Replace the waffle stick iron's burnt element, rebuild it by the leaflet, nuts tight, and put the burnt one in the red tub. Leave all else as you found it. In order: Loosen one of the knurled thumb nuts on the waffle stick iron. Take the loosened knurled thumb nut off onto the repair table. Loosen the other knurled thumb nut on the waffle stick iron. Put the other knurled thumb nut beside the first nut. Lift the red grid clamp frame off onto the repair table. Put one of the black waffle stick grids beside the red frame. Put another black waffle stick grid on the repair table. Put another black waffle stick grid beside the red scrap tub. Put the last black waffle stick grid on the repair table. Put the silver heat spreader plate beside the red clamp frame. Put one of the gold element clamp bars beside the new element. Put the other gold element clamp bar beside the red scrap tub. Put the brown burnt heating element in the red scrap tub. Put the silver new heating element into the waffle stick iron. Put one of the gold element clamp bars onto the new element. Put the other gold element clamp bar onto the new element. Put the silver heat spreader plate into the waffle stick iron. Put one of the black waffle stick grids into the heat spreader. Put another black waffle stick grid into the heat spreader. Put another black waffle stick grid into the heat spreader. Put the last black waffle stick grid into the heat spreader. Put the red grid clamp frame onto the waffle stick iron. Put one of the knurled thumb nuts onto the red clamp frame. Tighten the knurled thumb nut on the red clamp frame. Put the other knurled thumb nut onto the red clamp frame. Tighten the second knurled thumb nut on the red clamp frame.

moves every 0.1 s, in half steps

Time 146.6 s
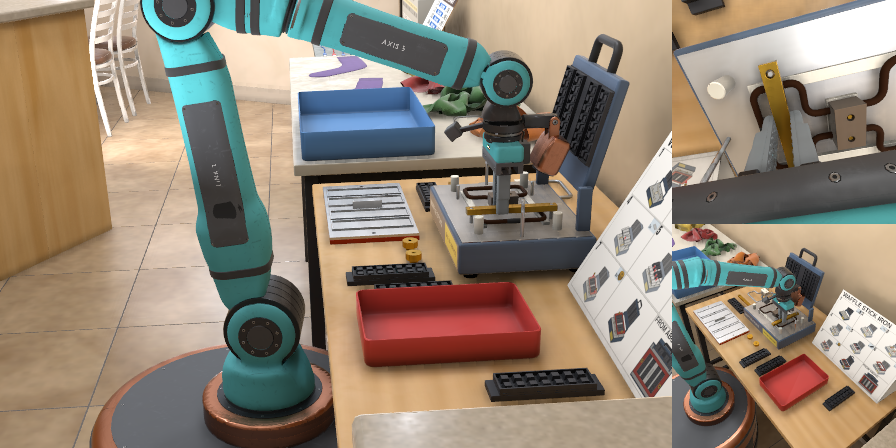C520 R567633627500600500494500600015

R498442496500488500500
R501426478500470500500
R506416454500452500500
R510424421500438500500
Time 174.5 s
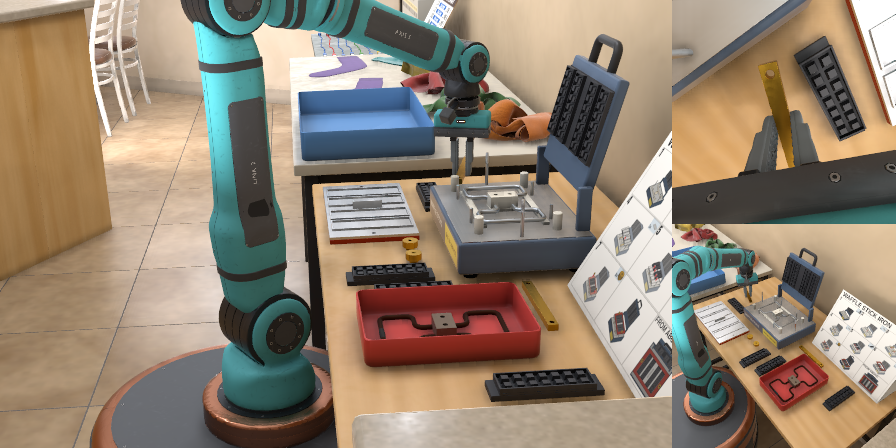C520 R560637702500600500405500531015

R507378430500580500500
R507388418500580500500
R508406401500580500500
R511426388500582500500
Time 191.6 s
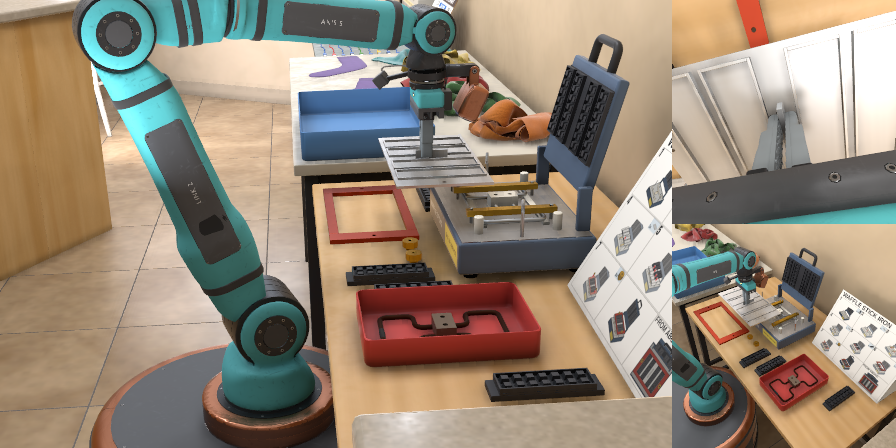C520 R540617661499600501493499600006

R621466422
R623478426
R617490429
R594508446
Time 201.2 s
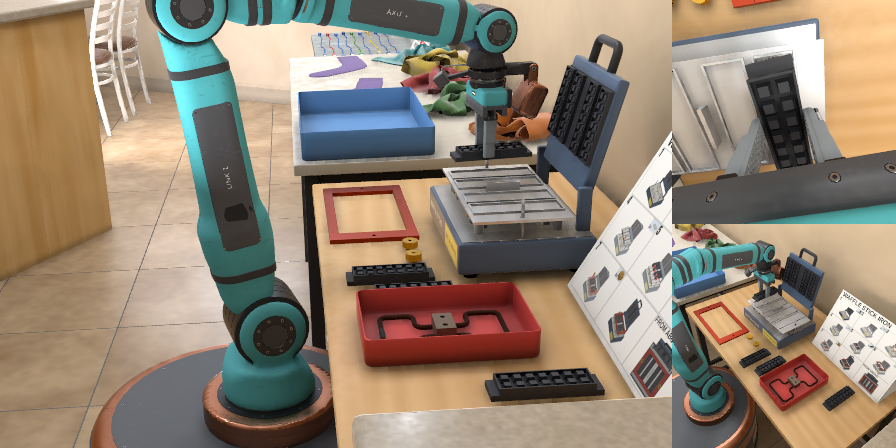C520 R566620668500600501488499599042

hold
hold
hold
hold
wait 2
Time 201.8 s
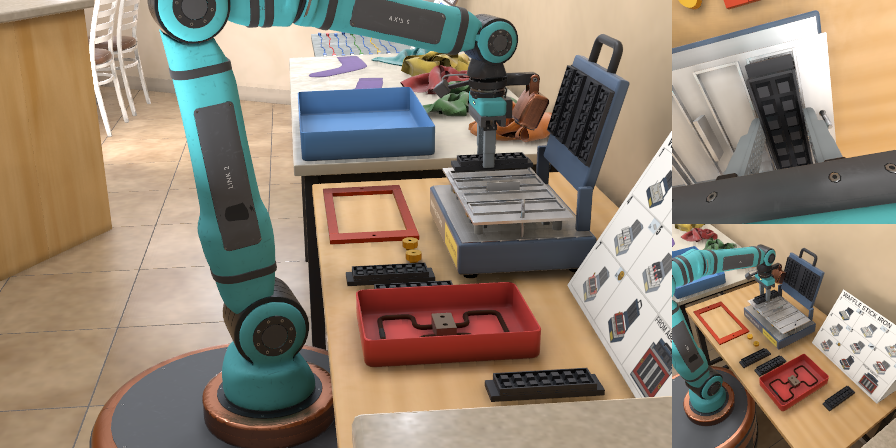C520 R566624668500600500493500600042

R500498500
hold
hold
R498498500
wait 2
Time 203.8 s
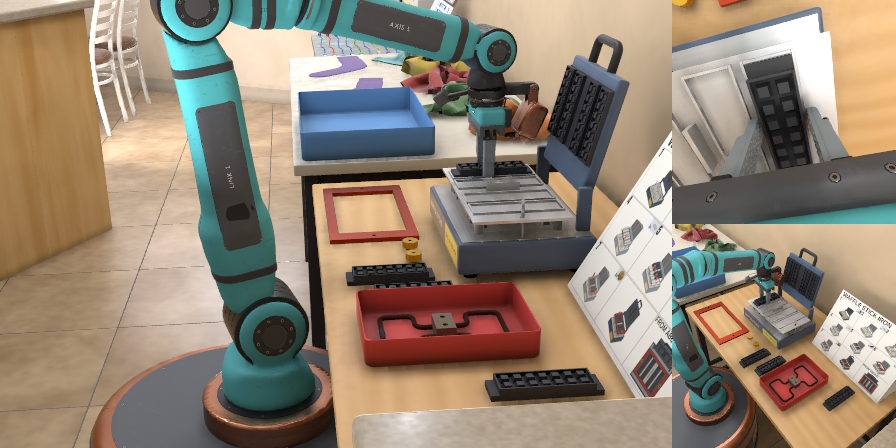C520 R566628668500600500494500600049

R496466498
R490436495
R479418487
R450422465
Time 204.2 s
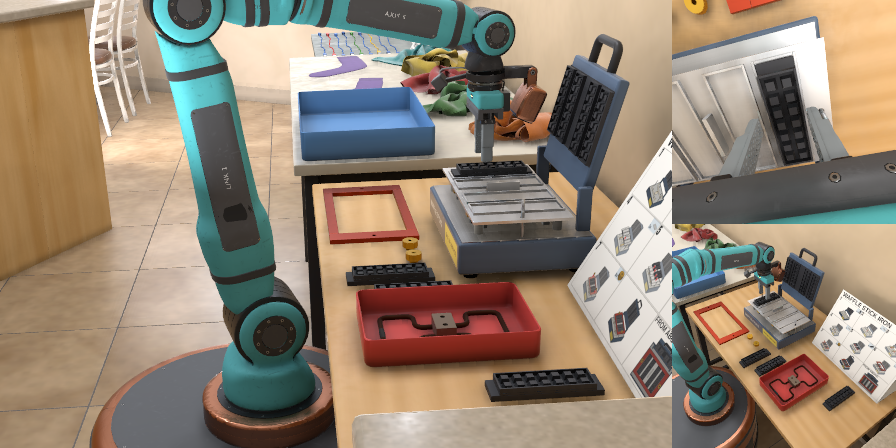C520 R564619667500600500494500600049

R423442441
R403476420
R400504407
R402528402
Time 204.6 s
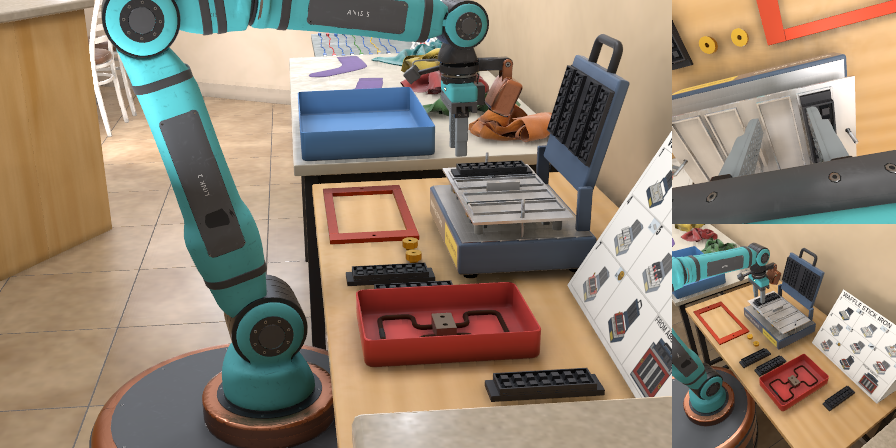C520 R550615654500600500494500600049

R406542400
R410550398
R414556398
R418560397
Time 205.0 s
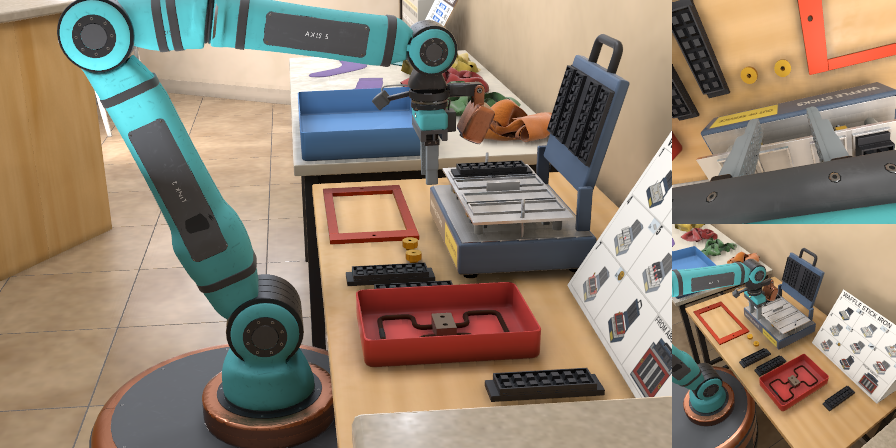C520 R535623637500600501494499600049

R422562397
R424564399
R428566401
R432568404
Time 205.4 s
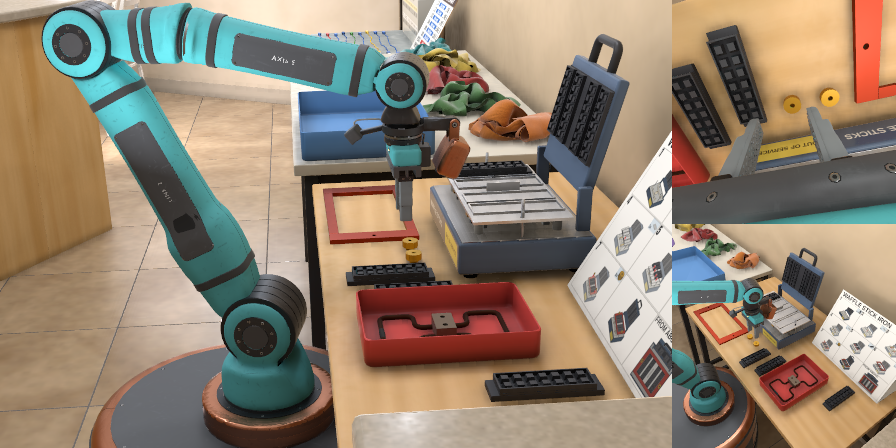C520 R524632623500600501494499600049

R438570406
R449562421
R464552440
R478534465
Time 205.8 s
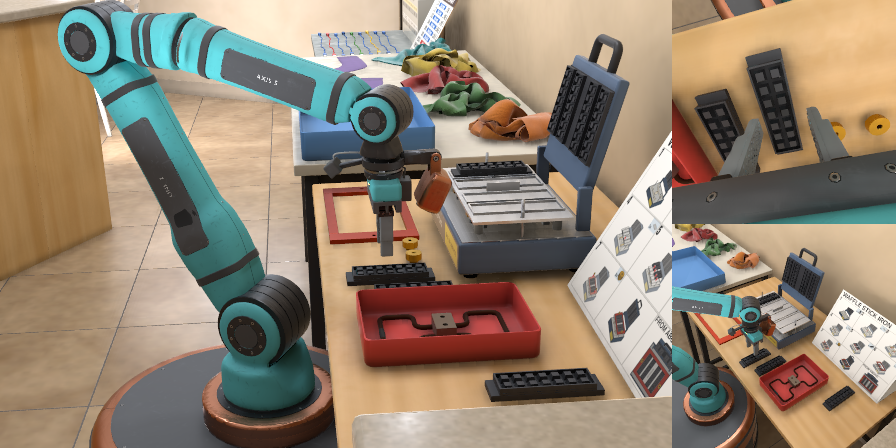C520 R515643609500600501494499600049

hold
hold
hold
R500500498
hold
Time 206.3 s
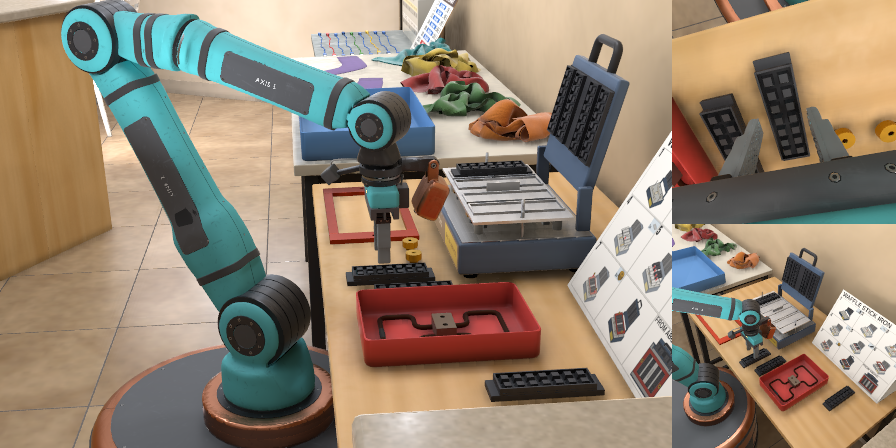C520 R514645607500600500494500600049

R500506500
R500518500
R500530500
R500538500
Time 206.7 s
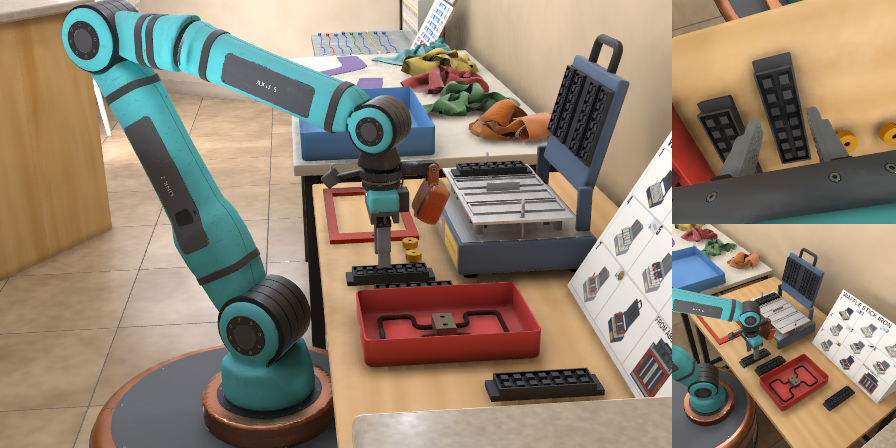C520 R514647607500600500494500600049

R500538500
R500532500
R500524500
hold
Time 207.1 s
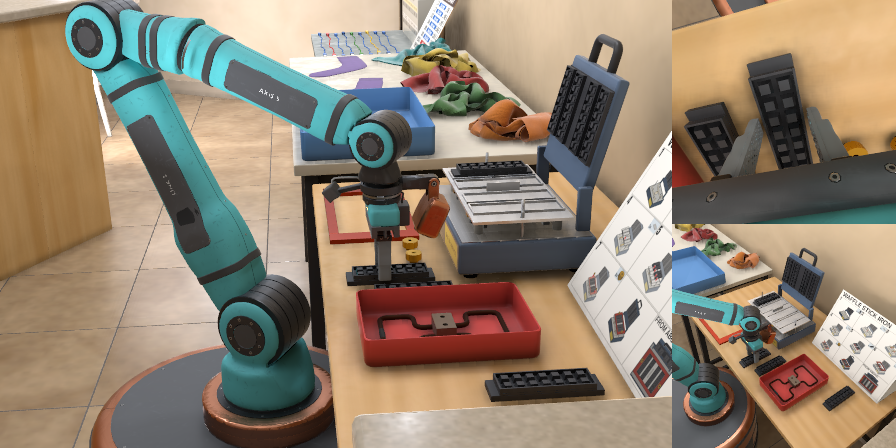C520 R514653607500600500494500600049

hold
hold
R500500500500500500460
R500500500500500500460
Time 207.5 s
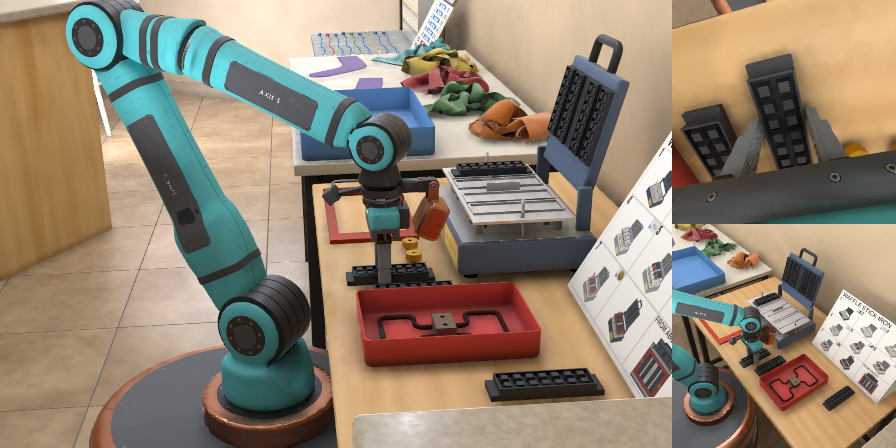C520 R514654607500600500494500600041

R500500500500500500490
R500500500500500500490
R500500500500500500490
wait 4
R500478502
R504452506
R513416521
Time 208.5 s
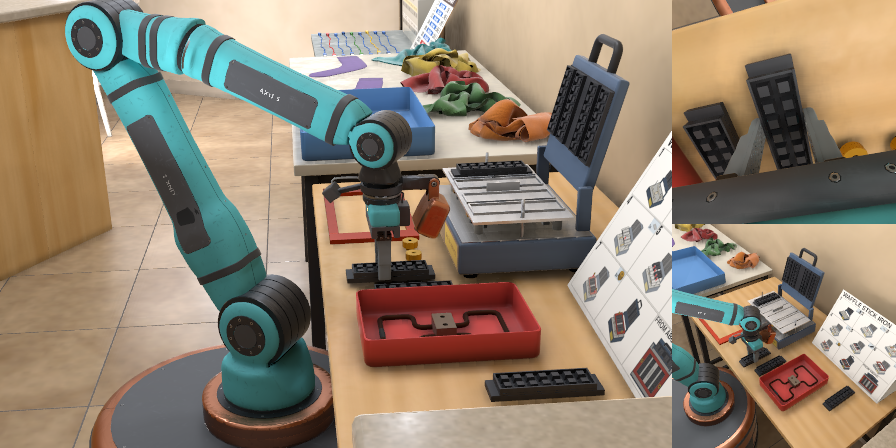C520 R514651607500600500494500600042

R524390534
R537378548
R548380559
R562390570
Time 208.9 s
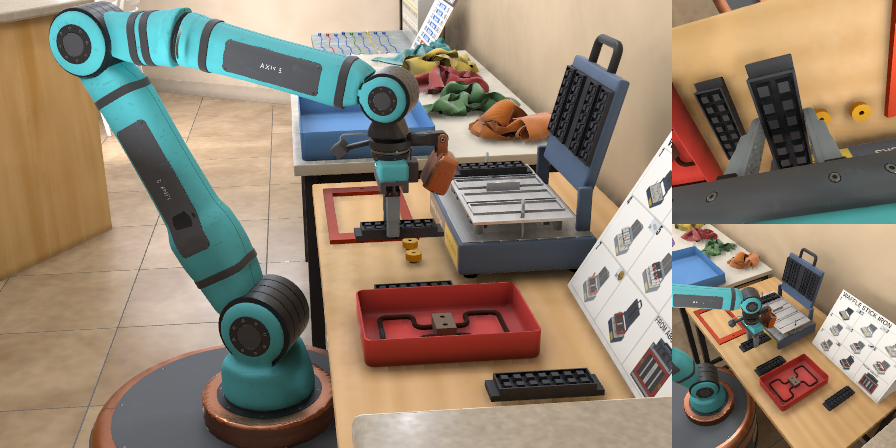C520 R520633614500600499494501600042

R571400579
R583414583
R593428588
R603448591
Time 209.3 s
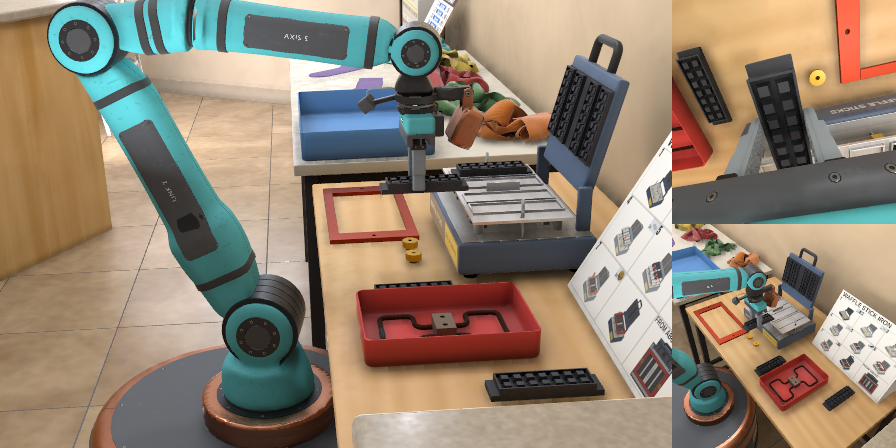C520 R532619627500600499494501600042

R608466591
R612486591
R615504587
R613524583
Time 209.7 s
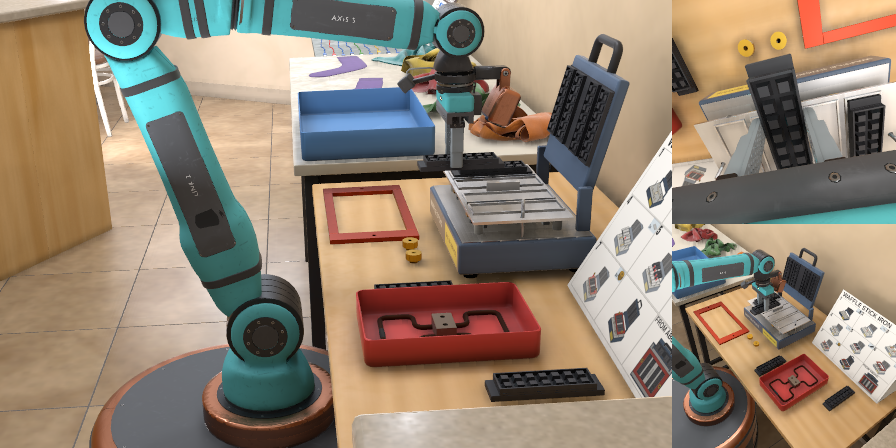C520 R550615642500600499494501600042

R606538575
R584544559
R558540540
R531526522
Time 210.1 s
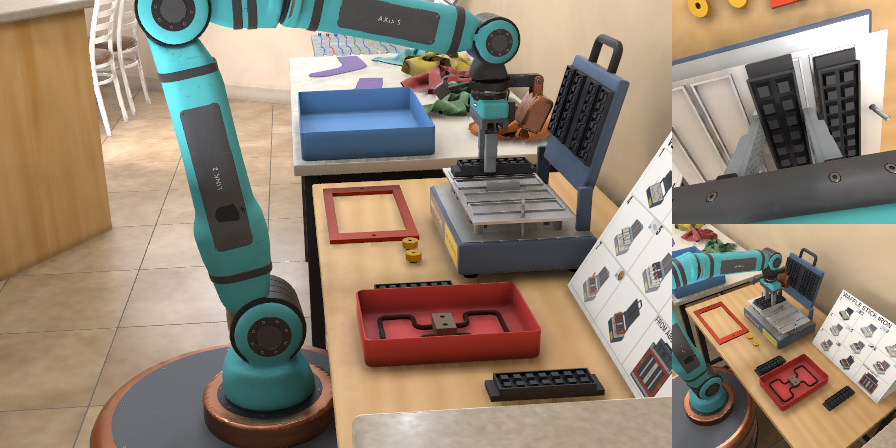C520 R565622652499600500494500600042

hold
hold
R500498500
hold
hold
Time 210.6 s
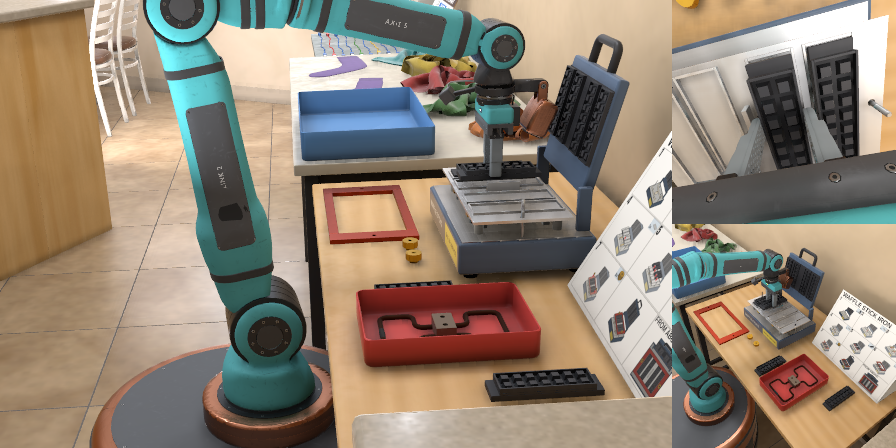C520 R567624654500600500494500600042

R498506500
R498514500
R498520500
R498520500
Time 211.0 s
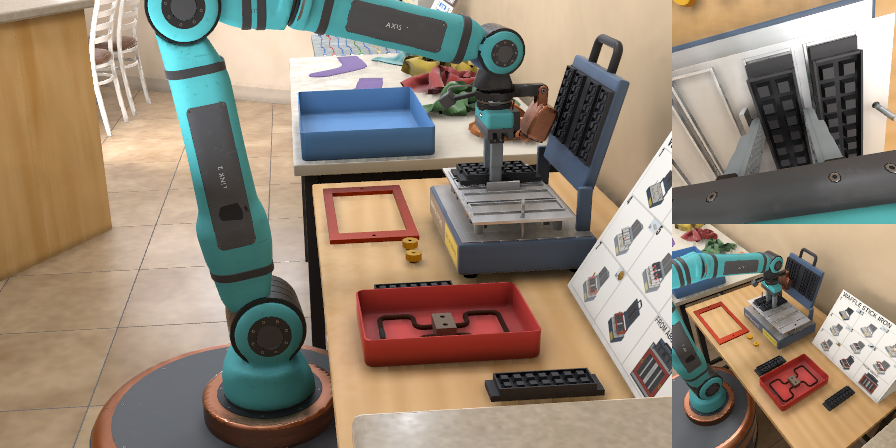C520 R567626654500600500494500600042

hold
hold
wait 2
R498496500
R498492500
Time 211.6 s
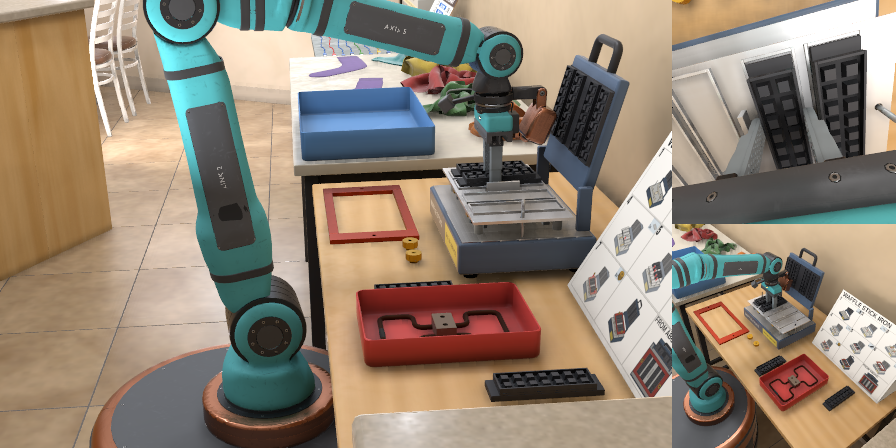C520 R567627654501600500494500600042

R498490500
hold
R496496500
R496502500
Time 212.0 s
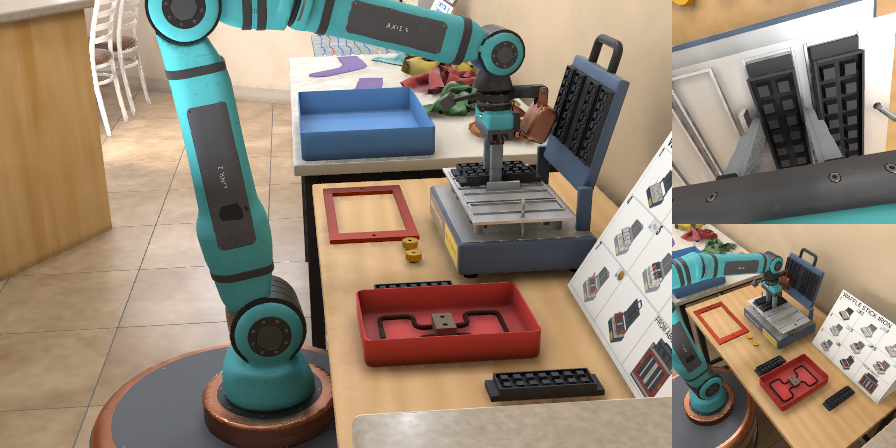C520 R567626654500600500494500600042

R496506500
R498506500
hold
hold
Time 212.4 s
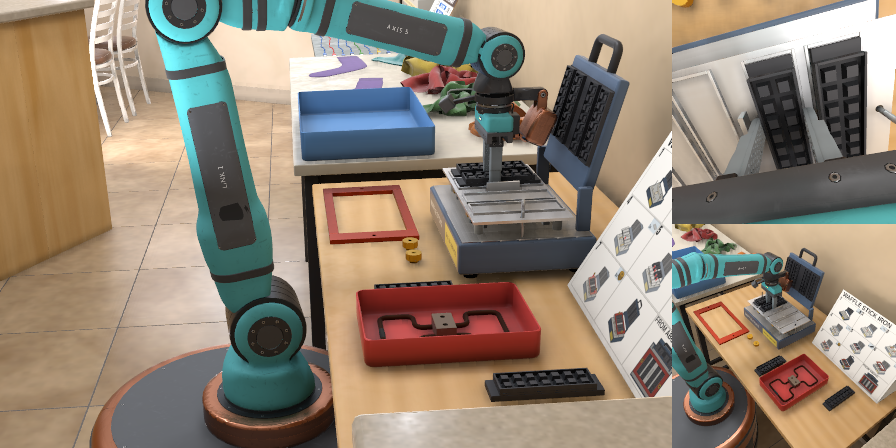C520 R567628654499600500494500600042

R500500500500500498510
R500500500500500498507
hold
hold
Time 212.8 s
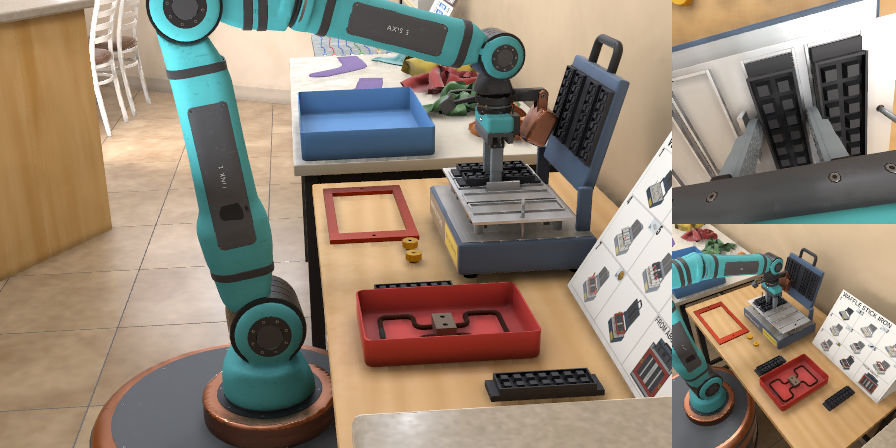C520 R567628654500600500494500600049

hold
hold
R498484500
R496468498
R490438495
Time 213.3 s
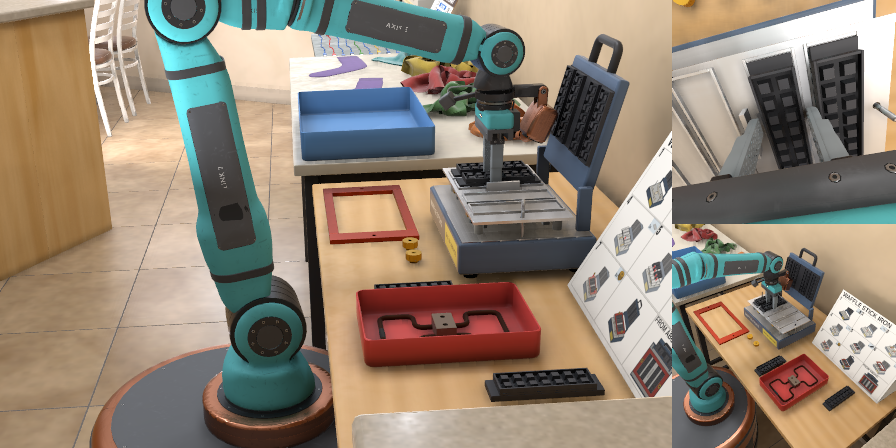C520 R567625653500600500494500600049

R479420487
R454422463
R428442435
R413476412
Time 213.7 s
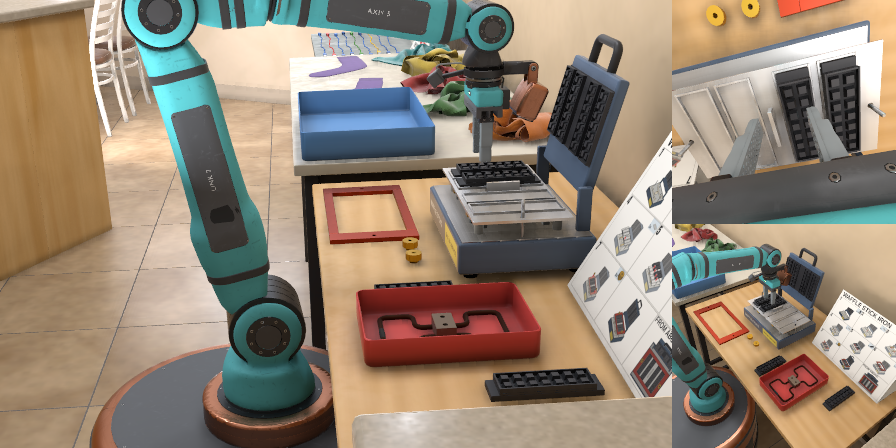C520 R560614647500600500494500600049

R410506400
R415530392
R419544391
R425550389
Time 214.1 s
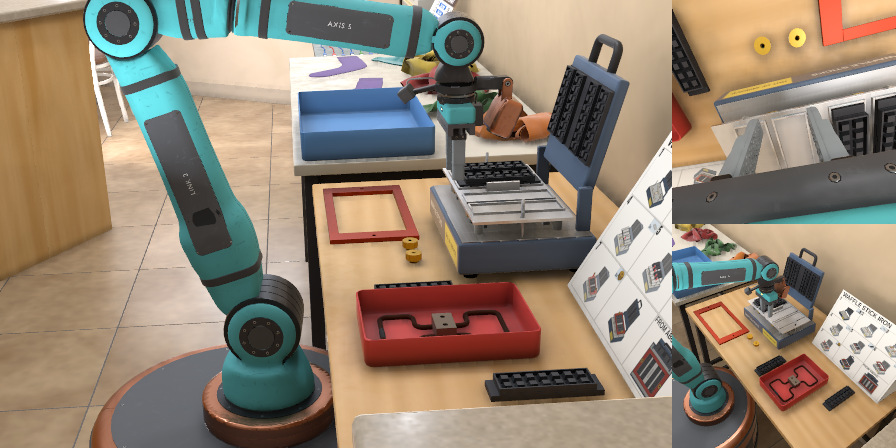C520 R546618629500600501494499600049

R429556389
R431560387
R433564388
R437566388
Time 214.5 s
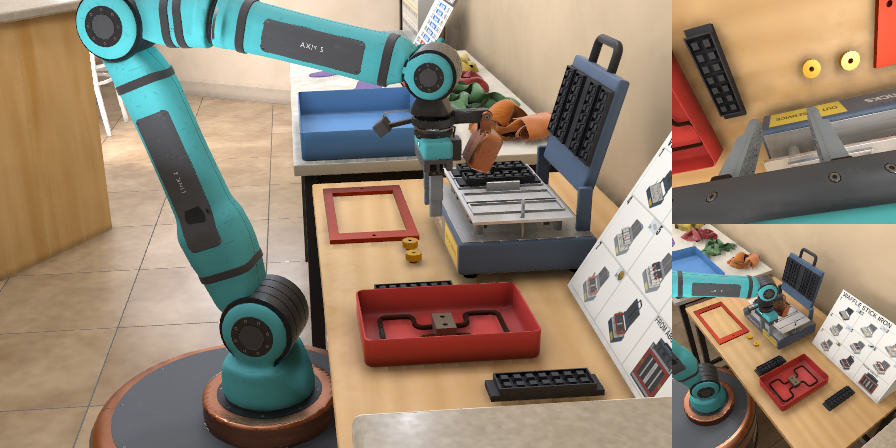C520 R535628611500600501494499600049

R441568388
R445570390
R448570397
R459562417
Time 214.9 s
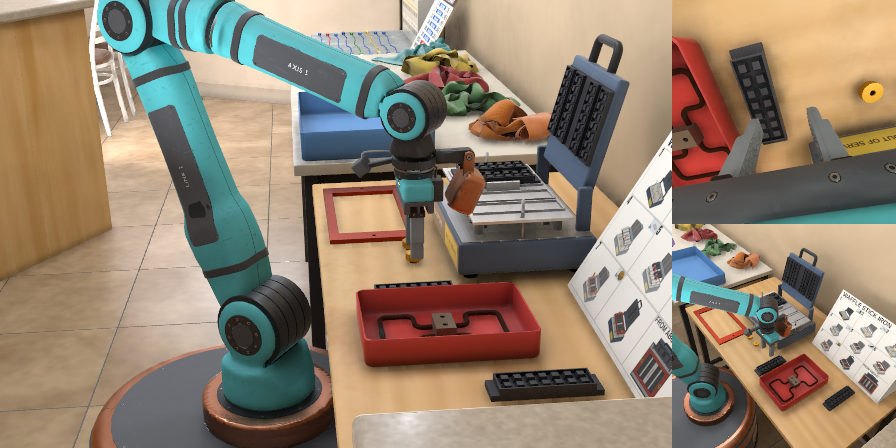C520 R526640593500600501494499600049

R470550440
R482532467
R491516483
hold
